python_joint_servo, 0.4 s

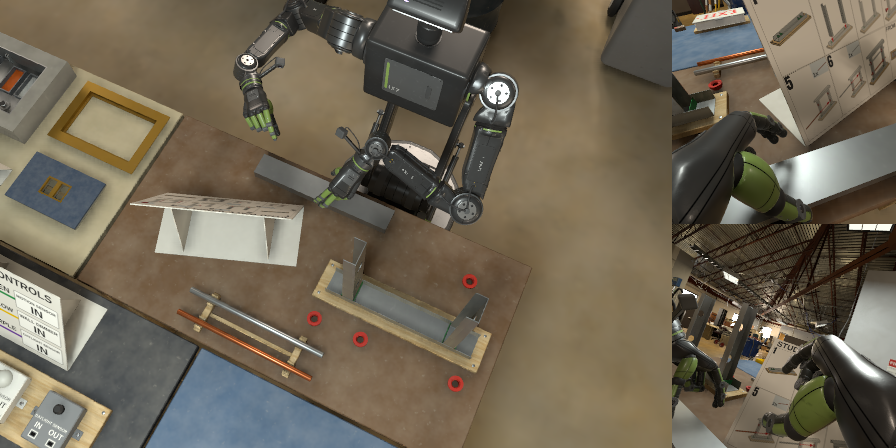R joints -41 42 43 125 135 -48 -57, 331 -303 200, 45 67 -58, 59 27 76, 35, tips 15 12 125, 15 81 126, 6 44 74, -10 40 66, -22 39 59. L joints 49 11 -79 119 13 -88 102, 367 -126 78, 1 -49 -87, -100 -2 0, 87, tips 15 5 125, 24 -98 125, 6 -97 126, -10 -40 66, -21 -39 59. Torso joints 420. Base. Camera 1039 239 1710, -33 -16 -93, -44 90 0
right.servo_j([-0.713, 0.738, 0.759, 2.175, 2.356, -0.834, -0.994])
right.gripper.move(0.035)
right.move_thumb(0.015, 0.012, 0.125)
right.move_index(0.015, 0.081, 0.126)
right.move_middle(0.006, 0.044, 0.074)
right.move_ring(-0.010, 0.040, 0.066)
right.move_little(-0.022, 0.039, 0.059)
left.servo_j([0.855, 0.195, -1.372, 2.081, 0.236, -1.528, 1.785])
left.gripper.move(0.087)
left.move_thumb(0.015, 0.005, 0.125)
left.move_index(0.024, -0.098, 0.125)
left.move_middle(0.006, -0.097, 0.126)
left.move_ring(-0.010, -0.040, 0.066)
left.move_little(-0.021, -0.039, 0.059)
torso.move(0.420)
base.move(0.000, 0.000, 0.000)

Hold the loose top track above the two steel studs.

right.move_ring(-0.010, 0.040, 0.065)
right.move_little(-0.021, 0.039, 0.059)
left.servo_j([0.848, 0.196, -1.378, 2.071, 0.230, -1.511, 1.779])
left.move_middle(0.006, -0.098, 0.126)
left.move_ring(-0.010, -0.041, 0.065)
